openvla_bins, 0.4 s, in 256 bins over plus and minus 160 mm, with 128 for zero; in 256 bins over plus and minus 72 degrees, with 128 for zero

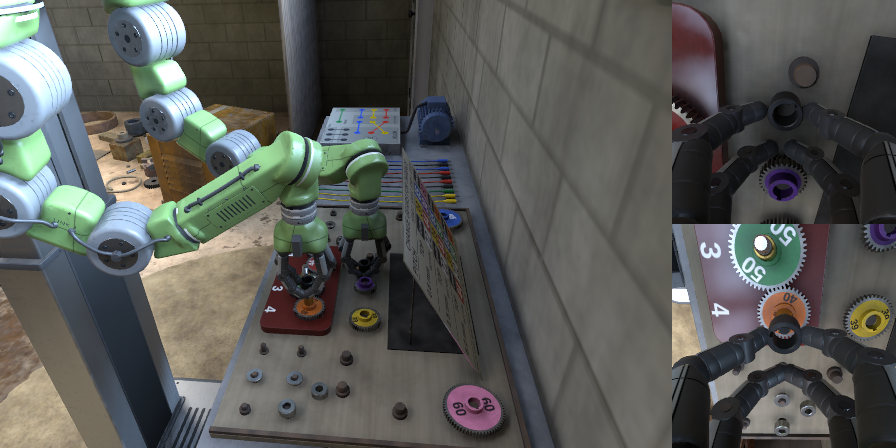R -56 114 857, 3 85 53, 100 1 -8, 21, tips 18 -18 145, 18 19 146, -18 5 146, -18 -4 146. L 63 96 1026, 3 85 53, 100 -1 -4, 28, tips 19 22 146, 18 -22 146, -18 -12 146, -18 8 147. Base. Camera 656, -4 -85 -53

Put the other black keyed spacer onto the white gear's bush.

129 146 140 128 128 128 13 128 128 128 128 128 128 128 128 128 128 128 128 128 128 128 128 128 128 56 128 128 128 128 128 128 128 132 128 128 127 128 128 128 128
